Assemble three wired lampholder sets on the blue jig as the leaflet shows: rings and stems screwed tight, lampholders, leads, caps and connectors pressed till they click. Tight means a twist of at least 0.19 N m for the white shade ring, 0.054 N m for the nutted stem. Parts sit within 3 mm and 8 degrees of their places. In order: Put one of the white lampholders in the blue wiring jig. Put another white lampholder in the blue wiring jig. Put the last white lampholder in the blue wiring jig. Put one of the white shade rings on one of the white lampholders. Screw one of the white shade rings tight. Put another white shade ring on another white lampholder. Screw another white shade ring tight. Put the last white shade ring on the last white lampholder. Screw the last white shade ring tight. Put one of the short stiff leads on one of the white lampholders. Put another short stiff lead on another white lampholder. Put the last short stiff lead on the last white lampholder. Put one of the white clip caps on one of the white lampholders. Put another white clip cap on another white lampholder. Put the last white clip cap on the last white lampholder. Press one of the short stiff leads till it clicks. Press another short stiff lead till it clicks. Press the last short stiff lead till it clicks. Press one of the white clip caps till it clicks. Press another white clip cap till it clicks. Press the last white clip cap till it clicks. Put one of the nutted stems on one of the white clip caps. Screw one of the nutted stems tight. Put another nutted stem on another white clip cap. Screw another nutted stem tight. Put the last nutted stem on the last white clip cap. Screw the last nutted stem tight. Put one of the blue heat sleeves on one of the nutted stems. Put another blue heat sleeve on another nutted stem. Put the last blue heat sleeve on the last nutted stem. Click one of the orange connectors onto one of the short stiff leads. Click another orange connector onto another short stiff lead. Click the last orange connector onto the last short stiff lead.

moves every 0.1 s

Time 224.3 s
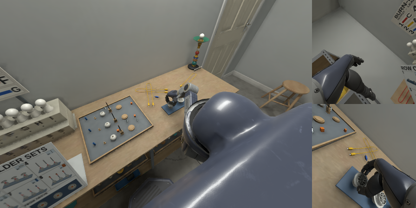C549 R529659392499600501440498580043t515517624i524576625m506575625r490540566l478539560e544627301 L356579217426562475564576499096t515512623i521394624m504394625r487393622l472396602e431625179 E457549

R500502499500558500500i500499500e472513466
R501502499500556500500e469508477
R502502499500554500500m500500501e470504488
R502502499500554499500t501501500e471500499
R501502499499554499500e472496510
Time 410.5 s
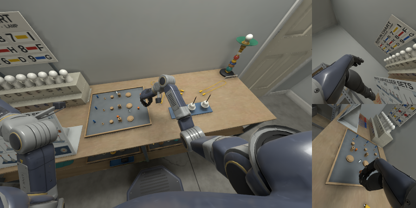C554 R488646358499600500401499515000t516540624i524553625m506554626r491541558l479541553e544621292 L371578297424562518554576465096t515512623i521394624m504394625r487393622l472396602e415623225 E489554

R549478505r499501499l500501498
R549477505
R550477505
R550478506500500501500r500501499
R549478506
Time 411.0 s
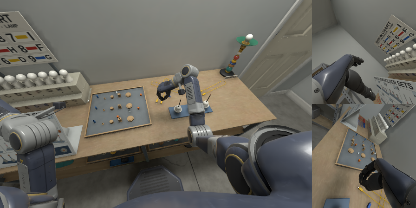C554 R515634362498600500401498515000t516540624i524553625m506554626r490542556l478541551e551619295 L371578297424562518554576465096t515512623i521394624m504394625r487393622l472396602e415623225 E489554

R549477505
R549478505
R549478505
R548477505
R548478505500500501500e530482513
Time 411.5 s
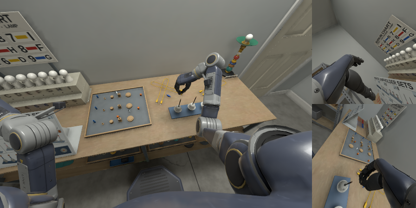C554 R541622365498600500401498515000t516540624i524553625m506554626r490542556l478542551e561613303 L371578297424562518554576465096t515512623i521394624m504394625r487393622l472396602e415623225 E489554

R549478505e541480509
R549478504e546476506
R548478504e545473504
R548478505e542470503
R548478505e538468503
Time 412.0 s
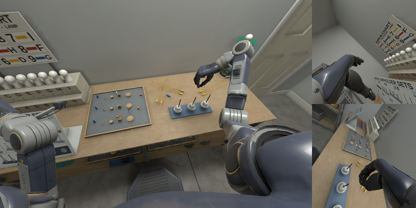C554 R567610369497600500401497515000t516540624i524553625m506554626r490542556l478542551e584600306 L371578297424562518554577465096t515512623i521394624m504394625r487393622l472396602e415623225 E489554

R548478505500500501500e533465502
R546488504e529467499
R542505504e523475496
R531524502e512491495
R515538501
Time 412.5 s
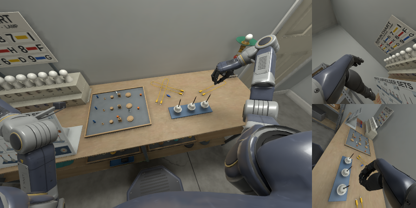C554 R590610372495600500401496515000t516540624i524553625m506554626r490542556l478542551e597586305 L371578297424562518554577465096t515512623i521394624m504394625r487393622l472396602e415623225 E489554

R503541500
R499532499
R499520498
R499508498
hold
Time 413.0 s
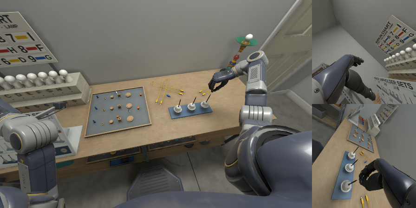C554 R591625372496600500401496515000t516540624i524553625m506554626r490542556l478542551e596592302 L371578297424562518554577465096t515512623i521394624m504394625r487393622l472396602e415623225 E489554

hold
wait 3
R499499499
R498499499
hold
hold
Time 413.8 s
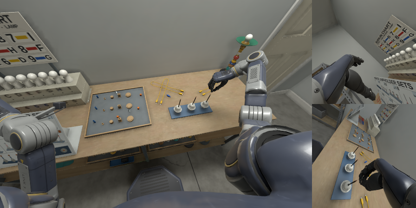C554 R591625372496600500401496515000t516540624i524553625m506554626r490542556l478542551e596592303 L371578297424562518554577465096t515512623i521394624m504394625r487393622l472396602e415623225 E489554

hold
R501503497500500503500
R502508495500500506500
R502512496500500505500
R501514498
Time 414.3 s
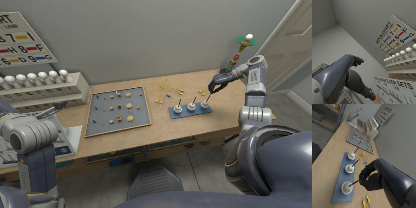C554 R591629371490599500402490515000t516540624i524553625m506554626r490542556l478542551e596592302 L371578297424562518554577465096t515512623i521394624m504394625r487393622l472396602e415623225 E489554

R500516499
R500517499500500500500
R500522499
R500528499
R500529499
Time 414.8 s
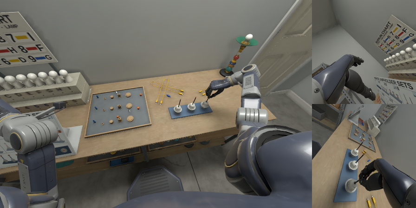C554 R592641371489599500402490515000t516540624i524553625m506554626r490542556l478542551e594595302 L371578297424562518554577465096t515512623i521394624m504394625r487393622l472396602e415623225 E489554

R500525499
R500519499
R500513499
R500506499
hold
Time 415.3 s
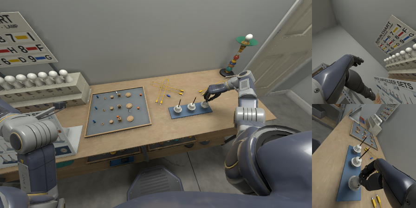C554 R592649371489599500402490515000t516540624i524554625m506554626r490542556l478542551e593595303 L371578297424562518554577465096t515512623i521394624m504394625r487393622l472396602e415623225 E489554

hold
R500500498500515500500
R500500498500529500500e501537464
R501499497500535500500
R500500497500540500500
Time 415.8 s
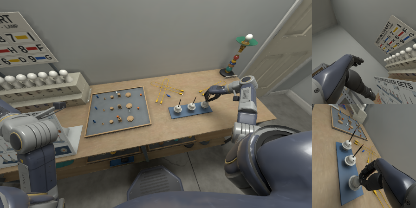C554 R592649371491600504416490553000t516540624i524554626m507554626r490542556l478542551e592607291 L371578297424562518554577465096t515512623i521394624m504394625r487393622l472396602e415623225 E489554

R499500497500548500500
R498500498500554500500
R498500498500556500500
R498500498501555500500
R498500499501552500500
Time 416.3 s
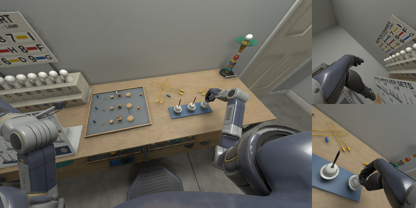C553 R592649371498599510499490600000t515540624i524553625m506554626r490542556l478542551e574626272 L371578297424562518554576465096t515512623i521394624m504394625r487393622l472396602e415623225 E489554

R498500500501549500500
R498500500500549499500e470506505
R498500500500549499500e473502516
R498500501500550500500
R499500501499553500500
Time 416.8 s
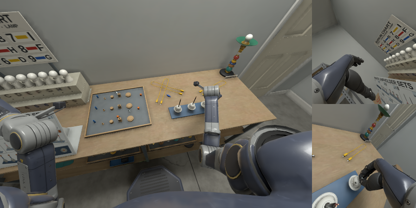C553 R591649371506599508579490560000t515541624i524553625m506554626r490542556l478542551e561628274 L371578297424562518554576465096t515512623i521394624m504394625r487393622l472396602e415623225 E489554

R500500501499555499500
R500500502499558499500
R500500501499552499500
R499499500499530499500
R500499499500510500500
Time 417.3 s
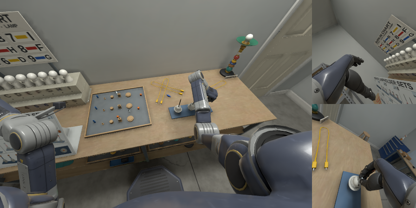C554 R591649371511599501598489486000t515540624i524553625m506554626r490542556l478542551e558617297 L371578297424562518554576465096t515512623i521394624m504394625r487393622l472396602e415623225 E489554

hold
hold
R502499499499498506500t501509497r500501500
R503498499498492511500t501504498i499499499m500499498r500499502l500500502
R503499499498472508500t501497500i499505500m500504499r500498506l500499503
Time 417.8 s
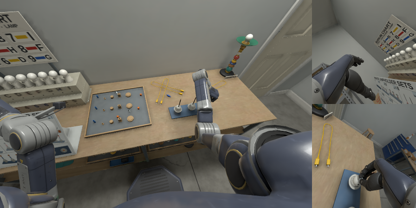C554 R591649371501600499600499496000t515540624i524554625m506554625r490542557l478541552e559617297 L371578297424562518554576465096t515512623i521394624m504394625r487393622l472396602e415623225 E489554

R502499499499452503500t500493501i500507500m500507500l500499506
R500498498500443501500t500493501i500507501m500507501l500499504
R500499498501442500500t500494500i500505500r500500502
R500500499501443500500t500498500i500502500m500501500r500500502l500500502
R500499500501445500500r500500502e518504480
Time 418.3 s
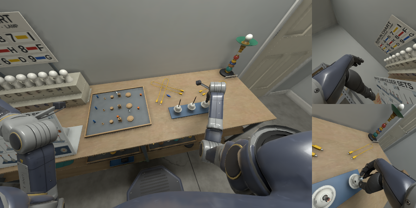C553 R591649371500600499554501584014t515532624i524561625m506561625r490540563l478540557e562626279 L371578297424562518554576465096t515512623i521394624m504394625r487393622l472396602e415623225 E489554

R500499500501445500500r500500502e534497486
R501499499501444500500r500500502l500500501e539491494
R502500498500443501500r500500502
R501500499500442501500
R501499500501441501500l501499501
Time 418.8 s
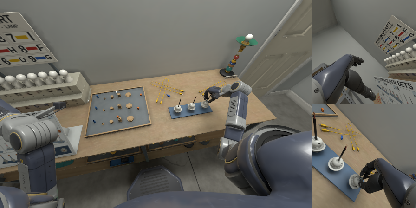C553 R592649371501600500453501588014t515532625i524561625m506561625r490540566l478540558e580621279 L371578297424562518554577465096t515512623i521394624m504394625r487393622l472396602e415623225 E489554

R501499500500441501500
R500499499500443501500
R500498499500446501500
R500497499500458501500
R499497499500479501500
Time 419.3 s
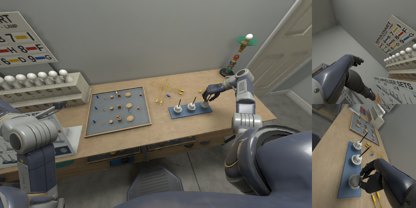C554 R592649371500600500401500516014t515532625i524561625m506561625r490540566l479539559e592600299 L371578297424562518554577465096t515512623i521394624m504394625r487393622l472396602e415623225 E489554

hold
hold
hold
hold
hold
R500500500
